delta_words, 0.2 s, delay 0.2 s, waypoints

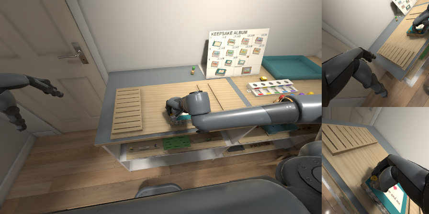R 56 496 340, -1 100 -1, -46 0 89, 14, tips 17 30 123, 25 61 124, 6 60 124, -14 43 57. L -336 263 204, -1 100 0, -21 0 -98, 96, tips 17 13 122, 29 -106 123, 6 -107 125, -18 -107 121. Base. Head -8 52. Camera 571, 0 79 62, 100 0 0

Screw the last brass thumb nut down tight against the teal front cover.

R down 2 away 2 cw 24 tipright 1 close 13t502510498i500496499m500496498r500500500 L left 1 down 1t500500500i500500500m500500500r500500500 B500500500
